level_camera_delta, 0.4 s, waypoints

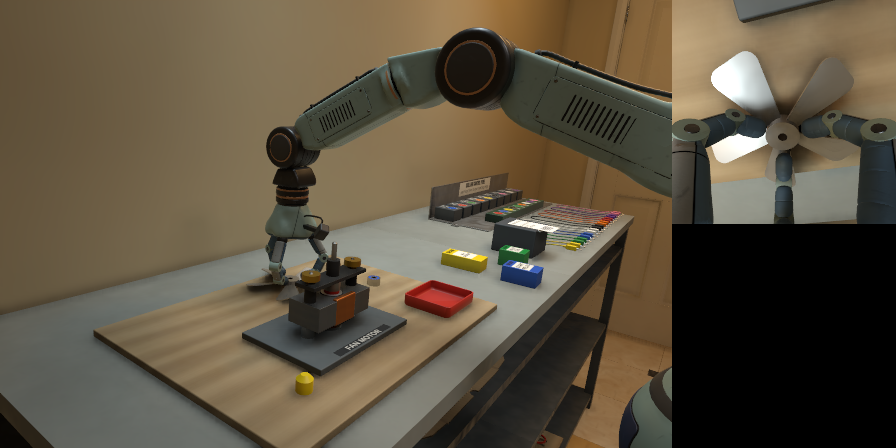R -66 329 883, 1 100 0, -98 1 -19, 39, tips 0 -28 132, 24 13 132, -24 14 132. Base. Camera 353, 2 24 97, 100 -7 0

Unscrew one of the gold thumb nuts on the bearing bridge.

R500464500500500500501t500499500i500500500m500500500
